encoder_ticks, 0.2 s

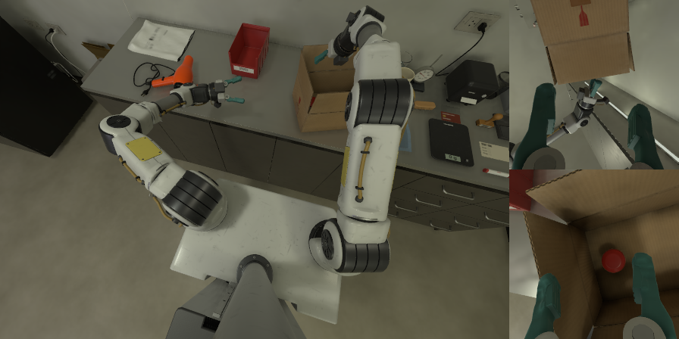R joints -16 48 -18 58 31 51 154, 672 -68 1121, 42 24 -88, 34 -94 -9, 72. L joints 73 89 65 86 17 54 -142, 540 230 1025, 43 -90 -7, 83 37 41, 72. Torso joints 728. Camera -1 17 1606, 37 10 -92, 27 -96 0
1863,2590,1846,2713,2398,2629,3798,72,2880,3058,2790,3028,2238,2665,431,72,728

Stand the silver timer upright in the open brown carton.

1860,2577,1847,2720,2399,2625,3793,72,2880,3058,2790,3028,2238,2665,431,72,728
